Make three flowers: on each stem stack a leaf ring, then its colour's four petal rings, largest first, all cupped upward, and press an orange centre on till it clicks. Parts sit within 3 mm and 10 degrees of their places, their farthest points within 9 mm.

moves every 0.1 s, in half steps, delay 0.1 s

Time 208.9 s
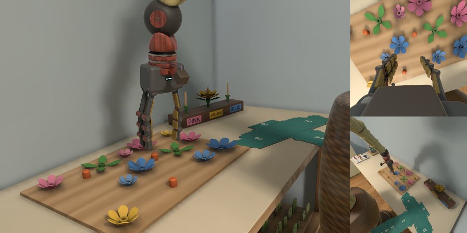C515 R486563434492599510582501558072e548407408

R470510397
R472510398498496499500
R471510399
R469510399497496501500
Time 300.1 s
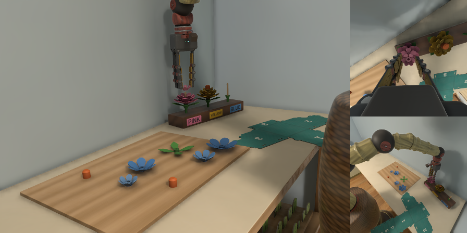C515 R506549551500600500590500544040e558437469

R500506500
R501508498
R502510496
R502514496
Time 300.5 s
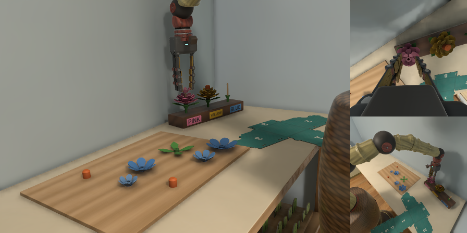C515 R506551551500600500590500544040e558438470

R502516496500500500514
R501510498
R501504498
hold
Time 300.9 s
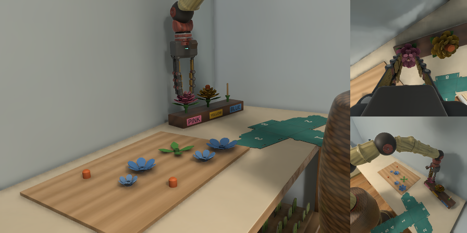C515 R506554551500600499590500544040e558440471

hold
hold
hold
hold
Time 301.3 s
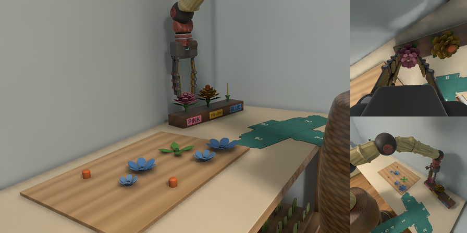C515 R506555551500600499590500544055e558440471

hold
hold
hold
R502482496
